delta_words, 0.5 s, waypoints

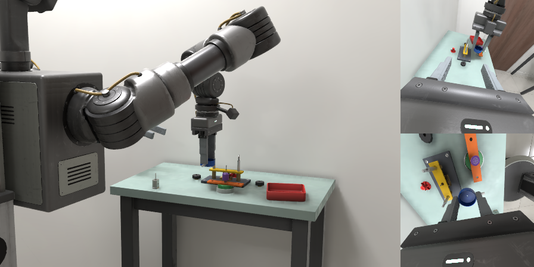R 23 296 1387, 1 100 1, -40 1 -92, 40. L -134 246 1514, 89 26 -37, -38 0 -92, 70. Base. Camera 379, 0 16 99, 100 -1 0

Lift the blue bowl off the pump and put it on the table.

R left 32 down 53 near 22 tipaway 0 close 5 L right 0 B500500500
